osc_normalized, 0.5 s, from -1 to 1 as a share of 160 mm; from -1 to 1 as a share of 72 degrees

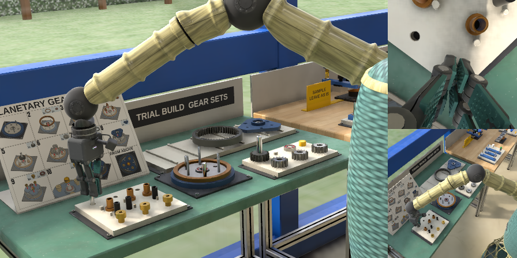R 855 161 62, 0 0 -100, -15 99 0, 4. Camera -224 1076 615, 59 -75 -28, -79 -61 -6

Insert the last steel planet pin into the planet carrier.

[-0.009, -0.023, 0.179, 0.000, 0.000, 0.000, 1.00]
